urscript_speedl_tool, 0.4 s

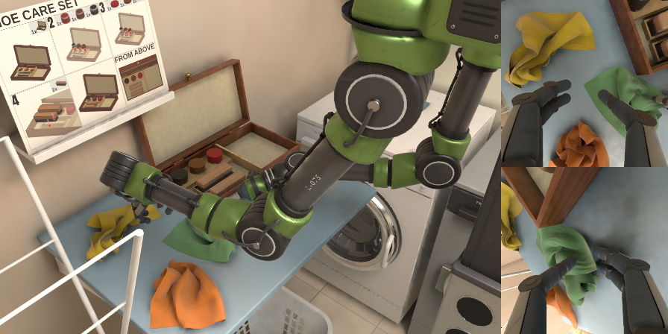R -53 905 999, -55 82 -13, 80 57 19, 24, tips 0 -21 145, 12 20 147, -12 20 147. L -244 822 936, -13 93 35, 93 0 36, 39, tips 0 29 146, 12 -28 147, -12 -28 147. Base. Camera 1815, 0 59 81, 100 1 0

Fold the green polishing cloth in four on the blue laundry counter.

speedl(in_tool([0.000, 0.000, 0.000, 0.00, 0.00, 0.00]), a=5) # right
rq_move(237) # right
set_thumb([0.000, 0.013, 0.000]) # right
set_index([0.000, -0.012, 0.000]) # right
set_middle([0.000, -0.015, 0.000]) # right
speedl(in_tool([0.000, 0.000, 0.000, 0.00, 0.00, 0.00]), a=5) # left
rq_move(175) # left
set_thumb([0.000, 0.000, 0.000]) # left
set_index([0.000, 0.000, 0.000]) # left
set_middle([0.000, 0.000, 0.000]) # left
set_base([0.000, 0.000, 0.000])
